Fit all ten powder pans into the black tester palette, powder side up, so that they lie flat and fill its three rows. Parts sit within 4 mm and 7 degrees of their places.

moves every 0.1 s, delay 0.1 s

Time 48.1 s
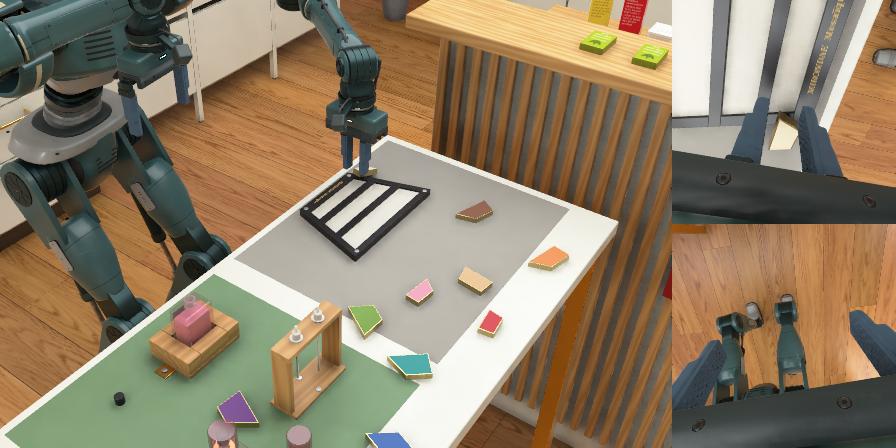C537 R425670541500600501450501414110e362628500 L508717571499600495419502559031e478651641

L511498527481500507500
L510502524483499506500
L507504517488500505500
L504503509493500503500
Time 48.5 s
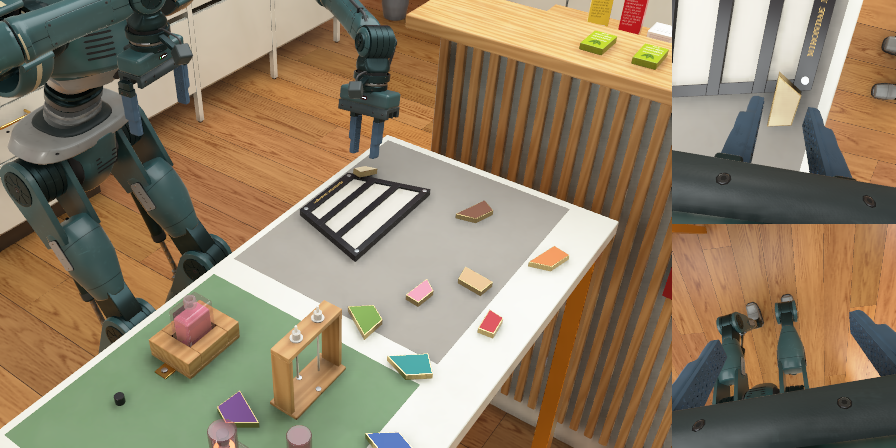C537 R425670541500600501450501414110e362628500 L513715581490595470419510557036e484655664

L501502504
L500501501499500501500
L500500500
L500500500500500500500
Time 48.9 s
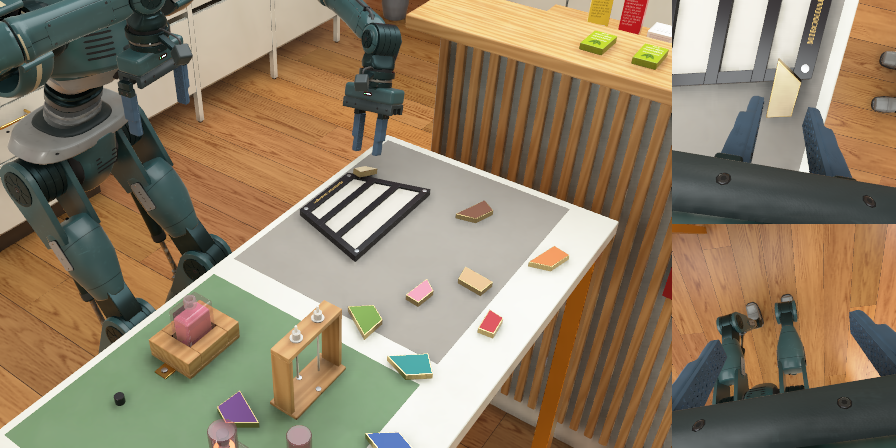C537 R425670541500600501449501414110e362628500 L513716584487592464418511557036e484657668

hold
L500501499
L499509496e500501495
L497517492500501501500e499505491
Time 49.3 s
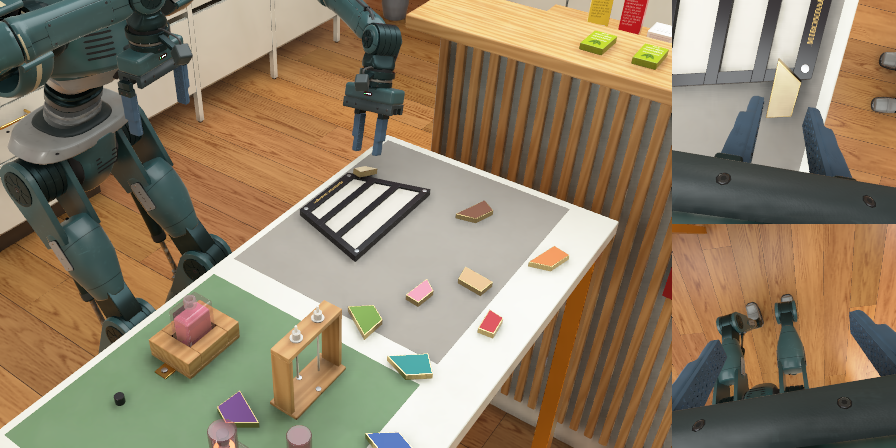C537 R425670541500600501450501414110e362628500 L513716584487592464418511557036e484657668

L496518492
L497515493
L498511496
L500507498500500500482
